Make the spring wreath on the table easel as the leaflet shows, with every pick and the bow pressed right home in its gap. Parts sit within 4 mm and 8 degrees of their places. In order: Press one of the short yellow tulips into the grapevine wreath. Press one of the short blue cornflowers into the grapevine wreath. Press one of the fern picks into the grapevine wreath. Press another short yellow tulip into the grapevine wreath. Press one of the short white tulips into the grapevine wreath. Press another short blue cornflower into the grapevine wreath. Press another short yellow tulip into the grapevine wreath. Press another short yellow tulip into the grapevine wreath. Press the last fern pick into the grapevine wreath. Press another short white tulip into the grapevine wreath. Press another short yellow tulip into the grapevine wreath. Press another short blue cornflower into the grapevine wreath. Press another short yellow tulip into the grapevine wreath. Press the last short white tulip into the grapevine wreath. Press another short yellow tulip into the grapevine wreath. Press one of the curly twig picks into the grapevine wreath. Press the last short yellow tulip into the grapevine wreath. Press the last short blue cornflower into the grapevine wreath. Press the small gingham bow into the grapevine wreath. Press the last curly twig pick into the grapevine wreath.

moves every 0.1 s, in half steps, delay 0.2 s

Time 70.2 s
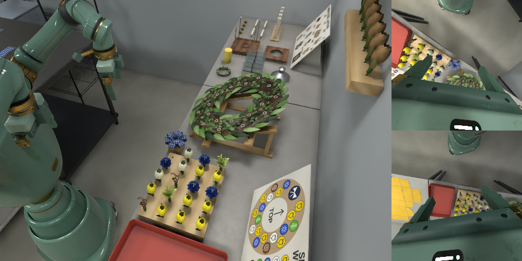C549 R394643359500600500493500600110e386615293 L424654430500600500493500600110e382611488

hold
L498500500 B501500499
B503500497
B506500494
R500500500 B509499491
B511499488
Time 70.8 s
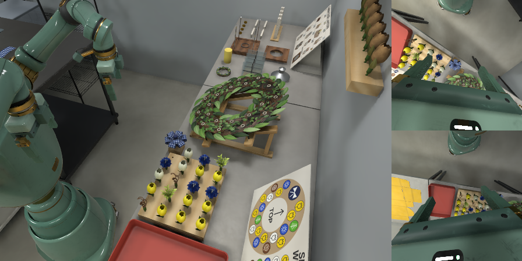C549 R395643359500600500494500600110e386615292 L425654430500600500494500600110e383611488

B514499485
B517498482
R500498500 B520498480
B522498478
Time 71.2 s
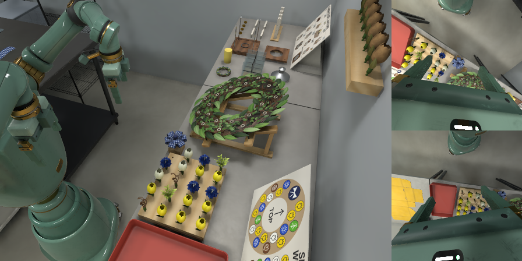C549 R398643356500600500498500600110e387615290 L431654426500600500497500600110e391611486

B524498475
L500498500 B525497473
B527497472
B528497471
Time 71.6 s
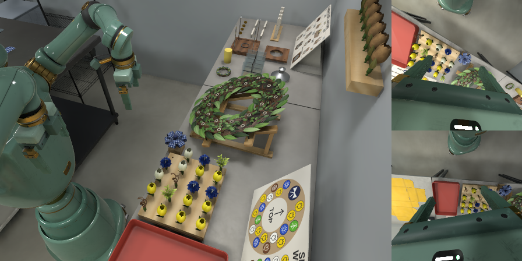C549 R405643350500600500504500600110e389615285 L442654417500600500504500600110e405611480

B528497471
B529497470
B530497470
B530497470
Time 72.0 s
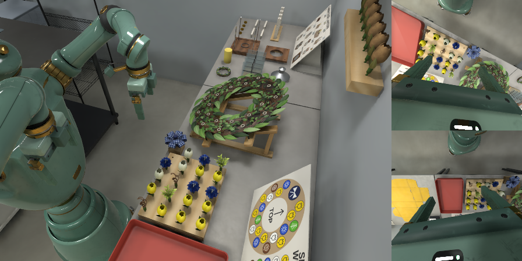C549 R413643342500600500513500599110e391615279 L455654406500600500512500599110e423611472

B528497471
B527497471
B526498473
B526498474
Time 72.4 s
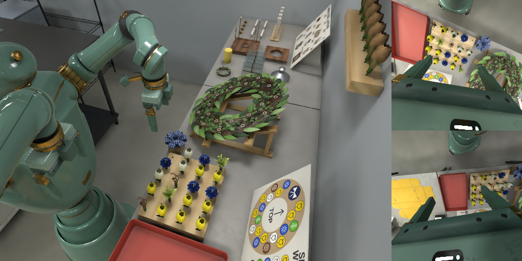C549 R420643333500600500521500598110e393615272 L468654393500600500521500598110e442611461

B524498475
B522498477
B519498480
B516498483
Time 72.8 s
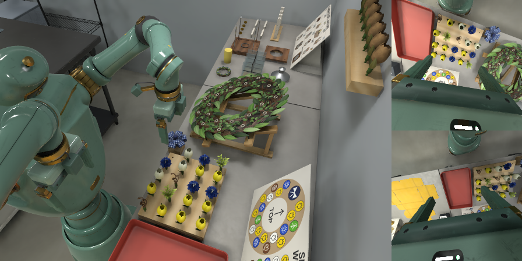C549 R425643325500600500528500596110e394615266 L478654381500600500528500596110e457611451

B514499486
B512499489
B509499491
B505499494
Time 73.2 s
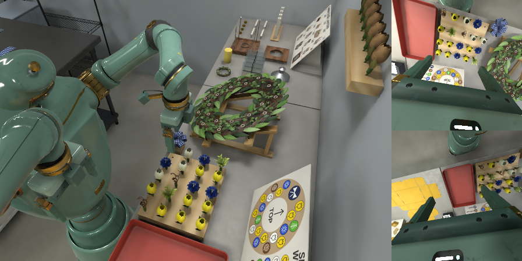C549 R428643320500600500533500594110e394615262 L484653373500600500533500595110e467611444

hold
hold
hold
hold
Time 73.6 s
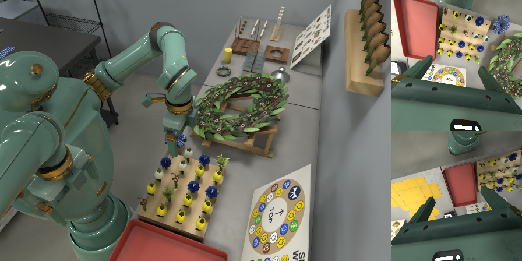C549 R429643318500600500534500594110e394615260 L485653371500600500534500594110e470611441

hold
hold
hold
hold
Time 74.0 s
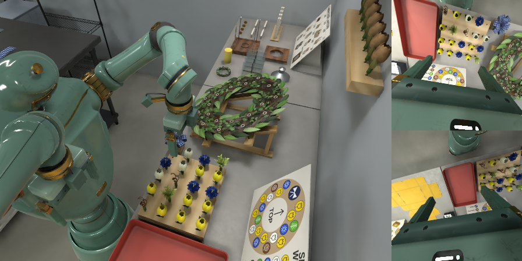C549 R429643318500600500534500594110e394615260 L485654371500600500534500594110e470611441

hold
E501500
E516501
E544504
E578507
E607509
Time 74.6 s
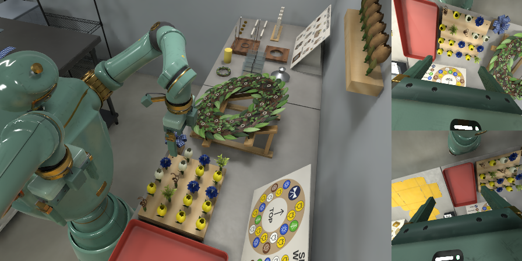C549 R429643318500600500534500594110e394615260 L485654371500600500534500594110e470611441

E623510
E621510
E602509
E568506
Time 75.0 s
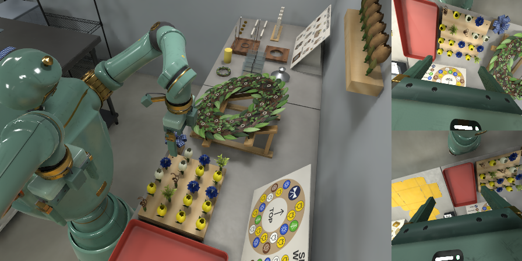C549 R429643318500600500534500594110e394615260 L485654371500600500534500594110e470611441

hold
hold
hold
hold
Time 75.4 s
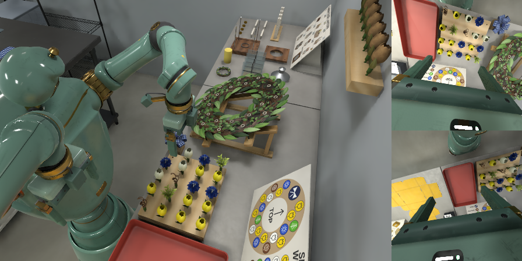C549 R429643318500600500534500594110e394615260 L485653371500600500534500594110e470611441

hold
hold
L501504498
L504512495500500500491
L509526493
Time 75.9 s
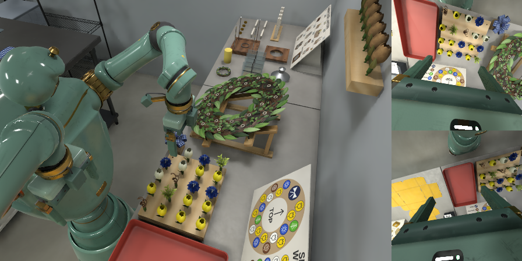C549 R429643318500600500534500594110e394615260 L485654371500600500534500594110e470611441

L517538489500500500488
L522552487
L524562481500500500490
L527572478502500501500
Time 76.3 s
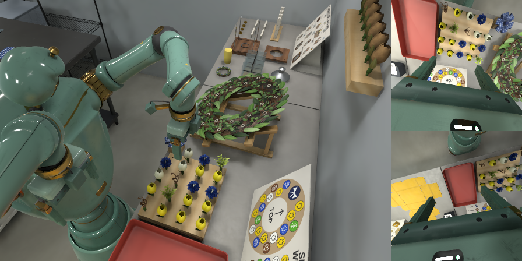C549 R429643318500600500534500594110e394615260 L488660369500600500534500594092e472614439

L530578477501500503489
L534580478
L534578476501498503491
L535580475
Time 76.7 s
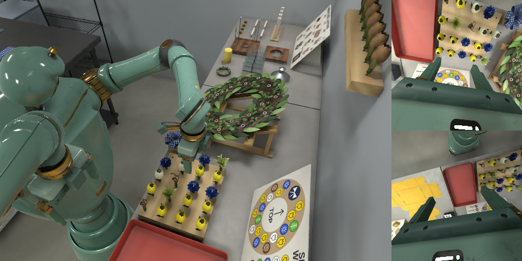C549 R429643318500600500534500594110e394615260 L494675365498600501534500594071e477623435

L534582472502500501494
L531582475500500500500
L527582480500500500500
L521576484500500500500
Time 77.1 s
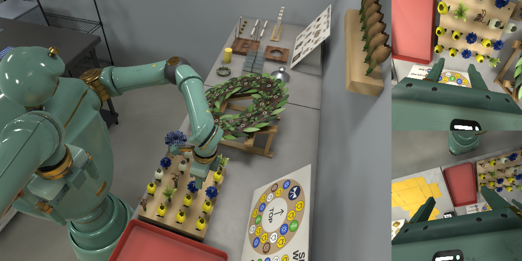C549 R429643318500600500534500594110e394615260 L501692359496600503533499594056e480634428

L515570488
L508562490500500500500
L504554495500500500503
L503542499
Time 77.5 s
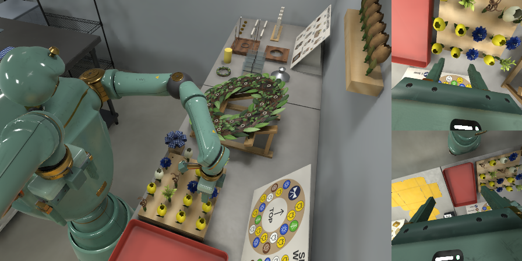C549 R429643318500600500534500594110e394615260 L505708356495600503533499594056e482644422

L500534500498500499496
L498524499
L500514500
L500506500
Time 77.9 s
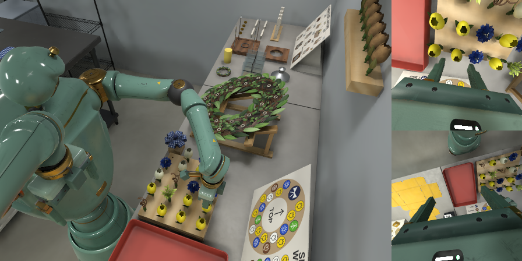C549 R429643318500600500534500594110e394615260 L505717356495600503533499594054e482650421

hold
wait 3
L497498501
hold
hold
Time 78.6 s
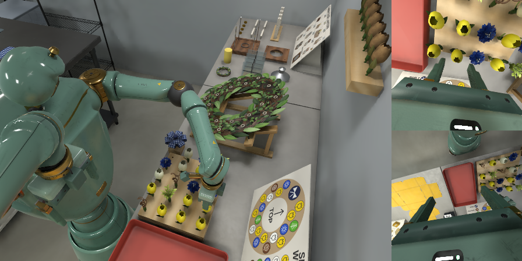C549 R429643318500600500534500594110e394615260 L505718355495600503533499594054e482652421

hold
L500502500
L498506499
L498510499
L497510501
L499510502
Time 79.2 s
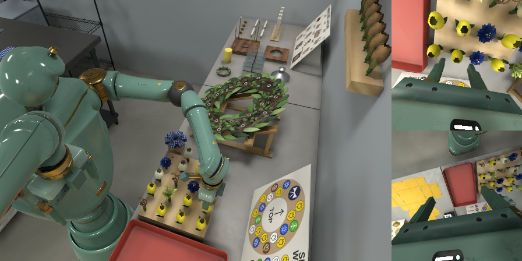C549 R429643318500600500534500594110e394615260 L505719355495600503533499594054e482652421

L499510502
L498510499
L498510499
L497512501
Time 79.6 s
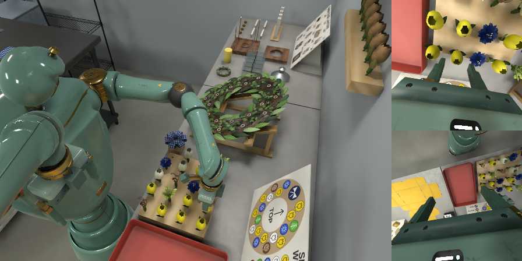C549 R429643318500600500534500594110e394615260 L505721356495600503533499594054e482653421

L497512501
L499512502
L499510502
L497510501
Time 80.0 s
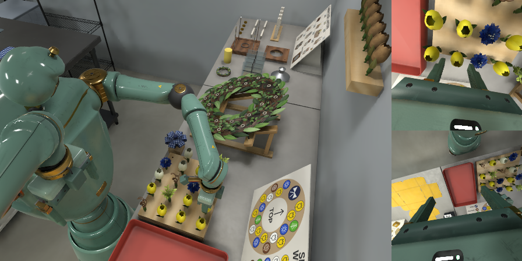C549 R429643318500600500534500594110e394615260 L505724356495600503533499594054e482655420

L497510503
L497512503
L499512502
L498512499
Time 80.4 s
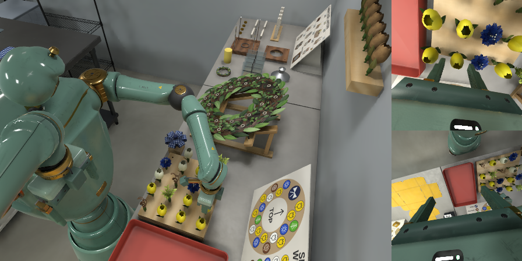C549 R429643318500600500534500594110e394615260 L505726356495600503533499594054e482656421

L498510499
L497510501
L499510502
L499512502
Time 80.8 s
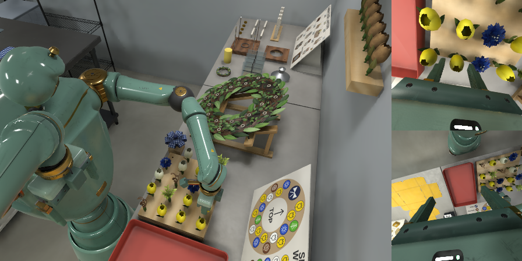C549 R429643318500600500534500594110e394615260 L504729356495600503533499594054e482658420

L498512499
L498512499
L498510499
L498510499
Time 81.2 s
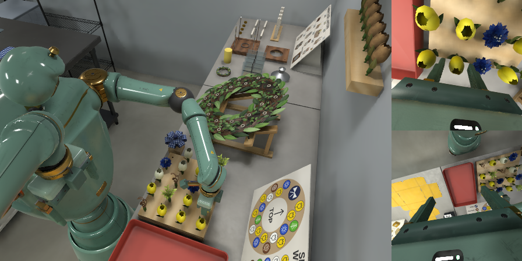C549 R429643318500600500534500594110e394615260 L504731356495600503533499594054e482659420

L500510500
L499510502
L499510502
hold
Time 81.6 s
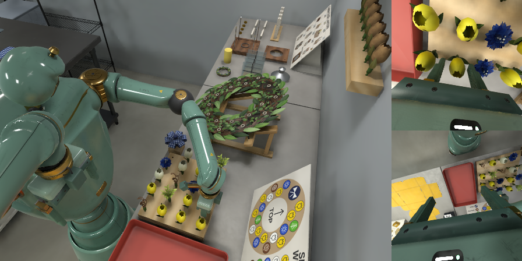C549 R429643318500600500534500594110e394615260 L504734356495600503533499594054e482661420

L500502500
hold
hold
L497498501500500500495
hold
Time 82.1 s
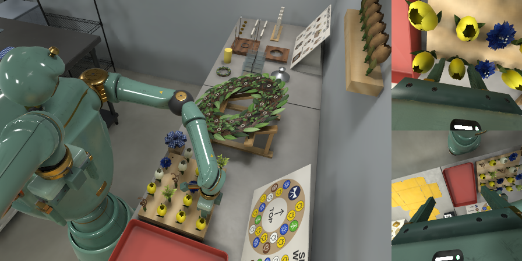C549 R429643318500600500534500594110e394615260 L504735356495600503533499594054e482662420

L500500500500500500495
L500500500
hold
hold
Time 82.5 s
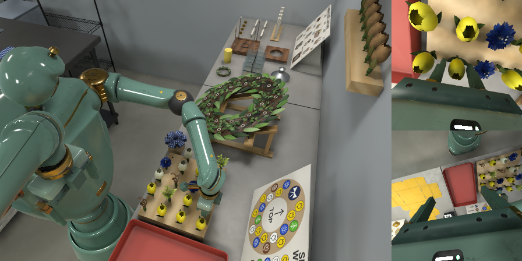C549 R429643318500600500534500594110e394615260 L504735356495600503533499594048e482662420

L500498500501500498495
hold
L498500499500500500500
hold
hold
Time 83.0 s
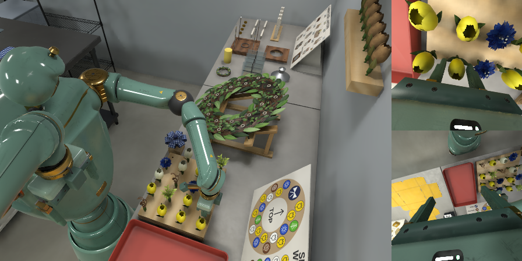C549 R429643318500600500534500594110e394615260 L504735356496600503533499594048e482662420

hold
L499498502500500500514
L499498502500500500509
hold
L500500500
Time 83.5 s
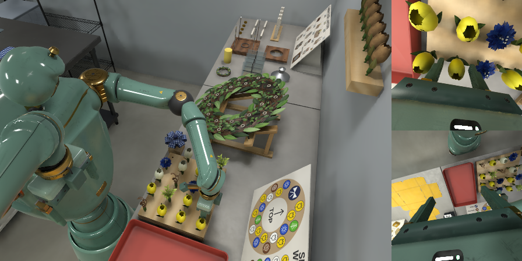C549 R429643318500600500534500594110e394615260 L504735356496600503533499594059e482662420

hold
L498494499
L500486500
L500480500500502500500
L500476500500508500500
L501476498500518500500
